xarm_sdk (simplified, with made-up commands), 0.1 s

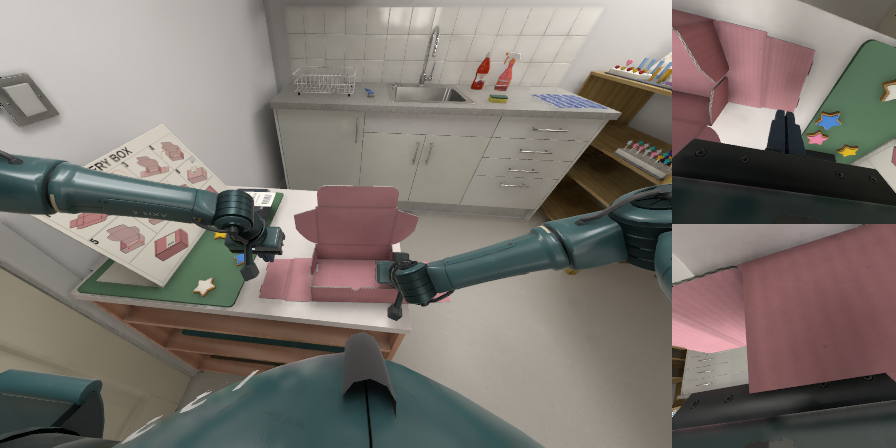R 491 -106 26, 69 3 -72, -5 100 0, 2. L 447 213 83, 29 1 -96, -5 100 -1, 1. Base. Head 6 43. Camera 111 8 533, 72 7 -69, 10 -100 0
right.set_servo_cartesian([491.4, -106.5, 25.8, -179.8, 43.9, -176.9])
right.set_gripper_position(14)
left.set_servo_cartesian([446.5, 212.8, 83.2, -179.5, 16.7, -176.9])
left.set_gripper_position(9)
base.move(0.0, 0.0, 0.0)
head.move(5.7, 43.4)

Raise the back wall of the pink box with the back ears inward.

right.set_servo_cartesian([492.3, -107.2, 21.5, -179.3, 45.2, -176.7])
right.set_gripper_position(4)
left.set_servo_cartesian([441.8, 246.8, 60.5, -179.6, 8.2, -177.0])
left.set_gripper_position(0)
base.move(0.0, 0.1, 0.0)
